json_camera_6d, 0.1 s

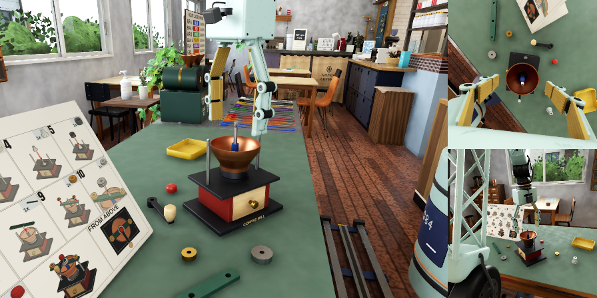R 26 -62 655, -2 94 34, -61 -28 74, 132. Camera 380, 2 -94 -34
{"arm": {"position": [0.026, -0.062, 0.655], "rotation": [-0.790, 0.192, -0.582, -0.612, -0.281, 0.739], "gripper": 0.132}}

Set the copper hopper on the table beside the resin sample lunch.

{"arm": {"position": [0.025, -0.035, 0.665], "rotation": [-0.790, 0.190, -0.583, -0.612, -0.284, 0.738], "gripper": 0.132}}
